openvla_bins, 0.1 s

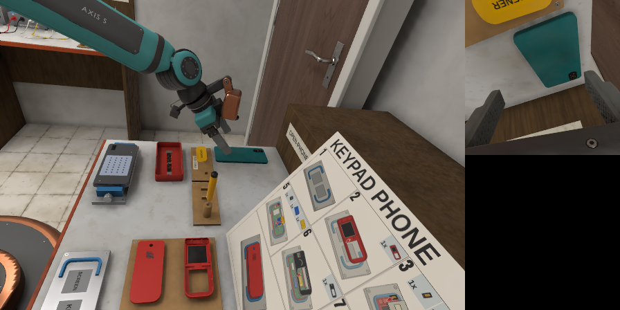R -17 -45 720, 48 66 58, -3 -64 77, 90. Camera 450, 15 -81 -57

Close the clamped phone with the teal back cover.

128 128 129 127 127 126 208
